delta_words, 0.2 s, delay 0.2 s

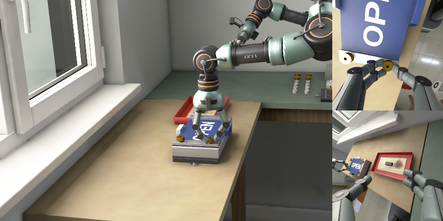R 226 462 2100, -59 66 -46, -12 50 86, 69, tips 0 -44 145, 12 43 147, -12 42 146. L 97 581 1521, 0 100 0, 99 0 -12, 14, tips 0 19 145, 12 -15 147, -12 -10 145. Base. Camera 664, -2 31 95, 100 5 0

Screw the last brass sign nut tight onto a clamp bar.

R right 0 tipaway 0t500500500i500500500m500500500 L left 1 up 12 away 1 ccw 1 open 6t500504500i500496500m500496500
